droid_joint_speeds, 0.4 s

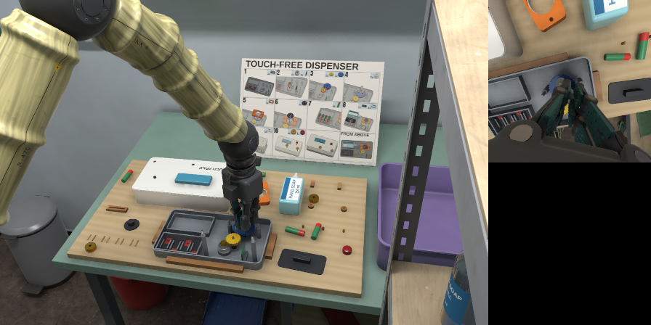R joints 150 26 -31 109 -7 -32 7, 569 -629 88, 1 0 -100, -64 -76 0, 8. Torso joints 597. Base. Camera -252 -737 866, 80 10 -59, 6 -99 -8

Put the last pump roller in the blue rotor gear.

[0.00, 0.00, 0.00, 0.00, 0.00, 0.01, 0.00, 1.00, 0.000, 0.000, 0.000, 0.000]
